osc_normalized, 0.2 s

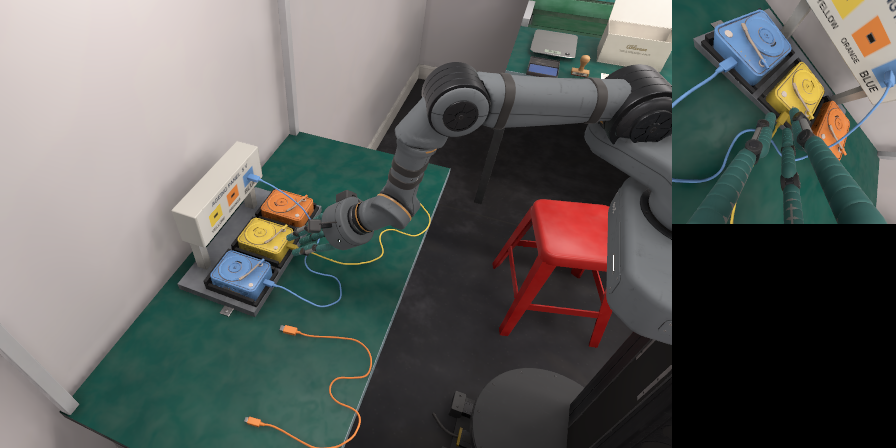R 735 50 70, 74 0 -68, 68 1 74, 27. Camera 373 676 880, 27 -64 -72, -92 -39 -1

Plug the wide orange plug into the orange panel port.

[-0.146, 0.089, 0.125, 0.007, -0.010, 0.029, 0.52]
